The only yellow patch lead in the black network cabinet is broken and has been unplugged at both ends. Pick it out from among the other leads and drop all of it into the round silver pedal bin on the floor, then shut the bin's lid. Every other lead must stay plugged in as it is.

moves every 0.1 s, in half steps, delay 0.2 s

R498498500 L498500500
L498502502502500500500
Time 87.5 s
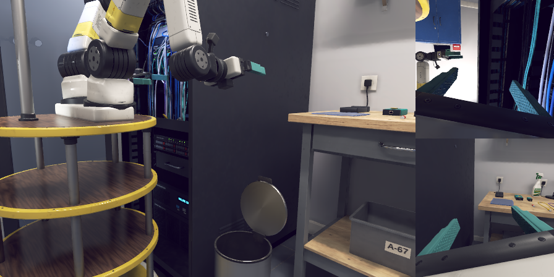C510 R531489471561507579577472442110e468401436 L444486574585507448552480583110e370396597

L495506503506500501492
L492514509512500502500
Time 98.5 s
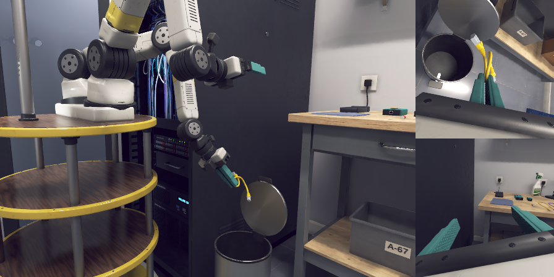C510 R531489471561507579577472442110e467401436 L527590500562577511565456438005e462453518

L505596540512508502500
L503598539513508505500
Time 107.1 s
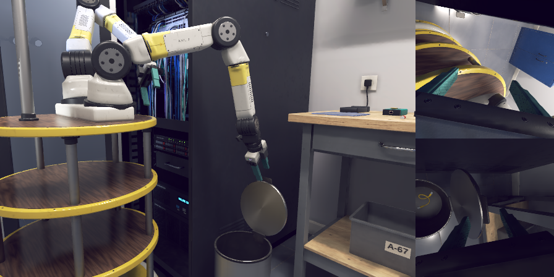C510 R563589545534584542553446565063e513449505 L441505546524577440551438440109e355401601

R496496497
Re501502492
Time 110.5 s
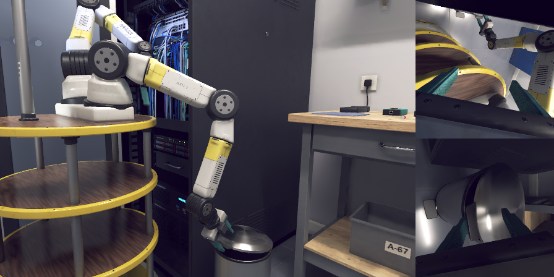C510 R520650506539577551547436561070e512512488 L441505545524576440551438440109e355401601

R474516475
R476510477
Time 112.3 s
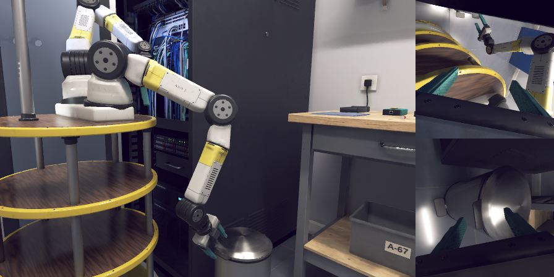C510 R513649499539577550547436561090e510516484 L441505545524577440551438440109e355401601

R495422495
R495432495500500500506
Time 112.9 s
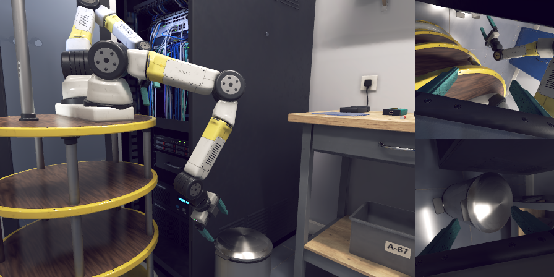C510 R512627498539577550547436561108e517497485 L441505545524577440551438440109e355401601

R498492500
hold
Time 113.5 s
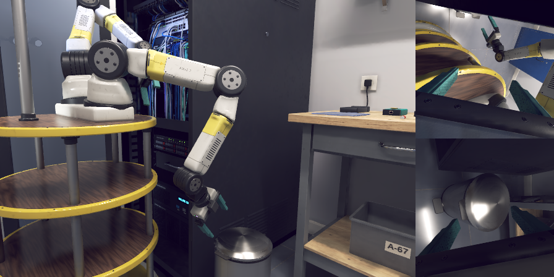C510 R511624498539577550547436561108e517493485 L441505545524576440551438440109e355401601

hold
hold
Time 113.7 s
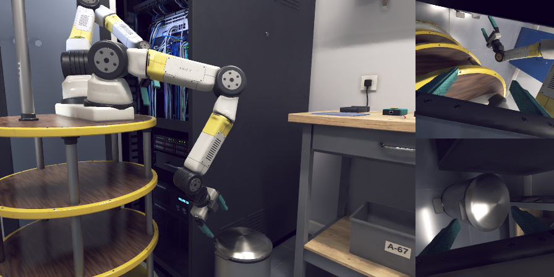C510 R511624498539577550547436561108e517493485 L441505545524576440551438440109e355401601

hold
hold
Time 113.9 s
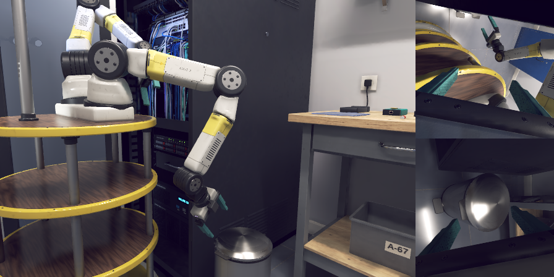C510 R511624498539577550547436561108e517493485 L441505545524576440551438440109e355401601

hold
hold
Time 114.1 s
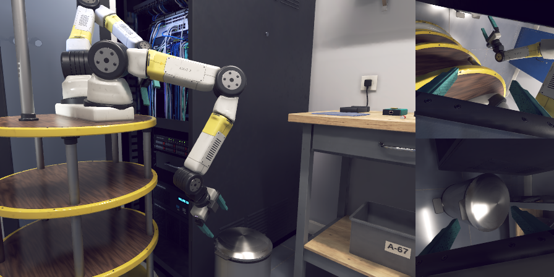C510 R511624498539577550547436561108e517493485 L441505545524576440551438440109e355401601

hold
hold
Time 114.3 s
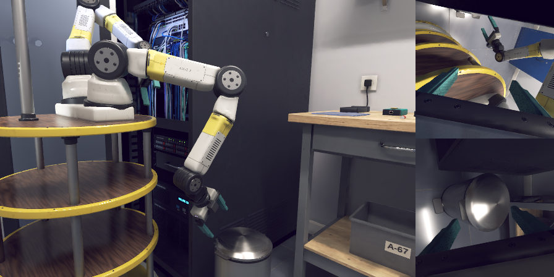C510 R511624498539577550547436561108e517493485 L441505545524576440551438440109e355401601

hold
hold
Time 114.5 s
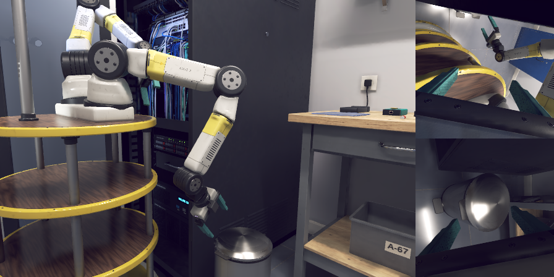C510 R511624498539577550547436561108e517493485 L441505545524576440551438440109e355401601

hold
hold
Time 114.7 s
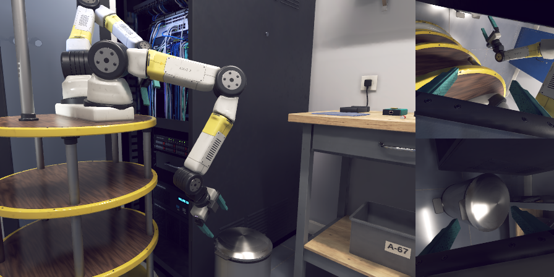C510 R511624498539577550547436561108e517493485 L441505545524576440551438440109e355401601

done
